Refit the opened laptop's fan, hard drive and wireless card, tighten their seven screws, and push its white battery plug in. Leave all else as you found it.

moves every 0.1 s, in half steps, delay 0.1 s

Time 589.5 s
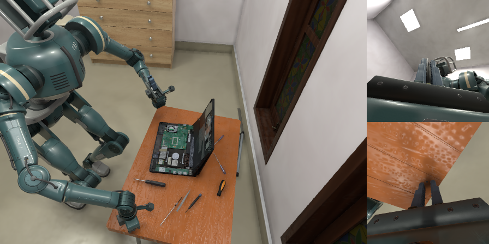C544 R458762359500600501548500412014e388677361 L470665488487406468445480581009e439687564

R500508500
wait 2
R500502500
R500498500
R502496501
R504498502
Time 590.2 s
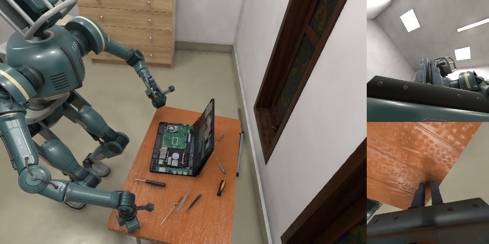C544 R458762359500600500548500412014e388677361 L470665488487406468445480581009e439687564

hold
R502502501
R500502500
R500504500
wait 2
R500502500500500500497
hold
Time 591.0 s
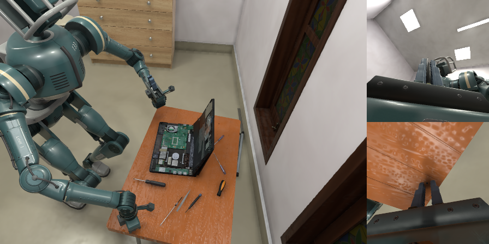C544 R458762359500600500548500412014e388677361 L470665488487406468445481581009e439687564

hold
R500502500500500500497
hold
R499502502500500500497
hold
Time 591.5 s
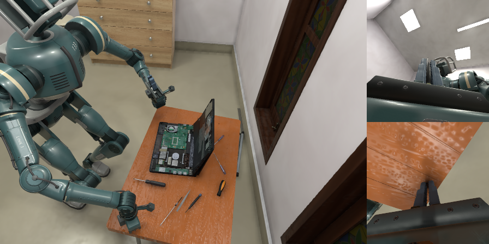C544 R458762359500600500548500412003e389677361 L470665488487406468445480581009e439687564

hold
R498502499
hold
R498502499502500501507
hold
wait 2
